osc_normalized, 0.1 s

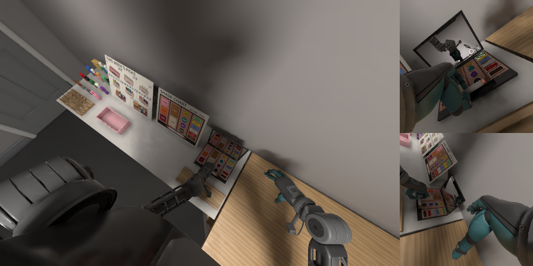R 379 -233 264, 0 1 -100, 70 71 1, 96, tips 15 -12 123, 21 106 124, 4 106 125, -13 107 122. L 311 32 24, 10 -2 -99, -99 -2 -10, 2, tips 17 -34 106, 18 -57 108, 7 -45 63, -10 -43 55. Base. Head 35 69. Camera 206 32 897, 30 21 -93, 57 -82 0

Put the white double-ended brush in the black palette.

[0.000, 0.000, 0.000, 0.000, 0.000, 0.000, -1.00, 0.000, 0.000, 0.000, 0.000, 0.000, 0.000, 0.000, 0.000, 0.000, 0.000, 0.000, 0.000, 0.000, -0.003, -0.001, 0.001, -0.006, 0.005, 1.00, 0.000, 0.000, 0.000, 0.000, 0.000, 0.000, 0.000, 0.000, 0.000, 0.000, 0.000, 0.000, 0.000, 0.000, 0.000, 0.000, 0.000]
